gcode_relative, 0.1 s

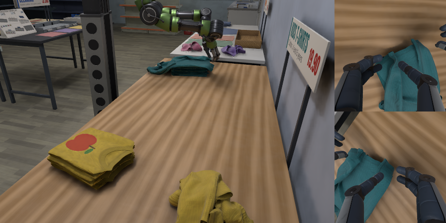R 586 -98 126, 22 41 -89, 59 -78 -21, 27, tips 0 -23 145, 12 22 146, -12 21 146. L 575 63 132, 22 -26 -94, -42 -90 15, 34, tips 0 26 146, 12 -25 147, -12 -25 147. Base. Camera 412 -1583 504, -5 89 -45, 100 6 0

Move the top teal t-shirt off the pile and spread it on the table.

T1 G91 G1 X1.0 Y-0.6 Z-0.6 A0.4 B1.0 C-2.7 S27.7
T2 G91 G1 X0.8 Y-2.3 Z-2.3 A0.7 B0.3 C3.2 S34.0
